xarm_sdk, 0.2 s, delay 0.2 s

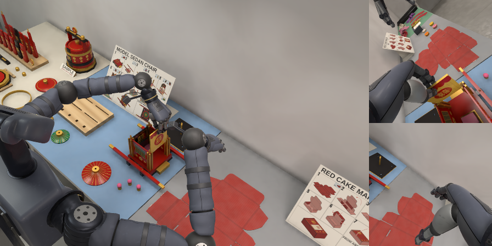R 540 -300 372, 0 0 -100, 100 0 0, 96, tips 15 -12 123, 21 106 124, 4 106 125, -13 107 122, -28 104 102. L 593 -24 262, 0 -2 -100, 8 100 -2, 0, tips 15 -39 125, 24 -55 125, 7 -54 126, -10 -43 56, -22 -42 51. Camera -124 -688 1353, 55 41 -73, 64 -77 6
right.set_servo_cartesian([540.3, -300.0, 371.9, -179.9, 0.0, 90.0])
right.set_gripper_position(850)
right.move_thumb(15.0, -12.0, 123.1)
right.move_index(21.1, 105.6, 124.2)
right.move_middle(3.9, 106.3, 125.3)
right.move_ring(-12.5, 106.7, 121.6)
right.move_little(-28.2, 104.4, 102.2)
left.set_servo_cartesian([593.2, -24.3, 261.7, -178.6, 0.3, 175.5])
left.set_gripper_position(4)
left.move_thumb(14.9, -39.1, 125.0)
left.move_index(23.9, -55.3, 125.3)
left.move_middle(6.6, -53.7, 125.6)
left.move_ring(-10.1, -43.2, 56.0)
left.move_little(-21.9, -41.6, 51.1)

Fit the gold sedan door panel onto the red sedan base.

right.set_servo_cartesian([540.4, -299.7, 371.8, -179.9, 0.0, 89.9])
left.set_servo_cartesian([594.0, -23.2, 218.9, -178.9, 0.7, 175.5])
left.move_thumb(14.9, -47.0, 122.0)
left.move_index(23.9, -53.3, 124.3)
left.move_middle(6.2, -48.8, 123.8)
left.move_ring(-10.1, -42.2, 57.0)
left.move_little(-21.9, -41.6, 52.1)
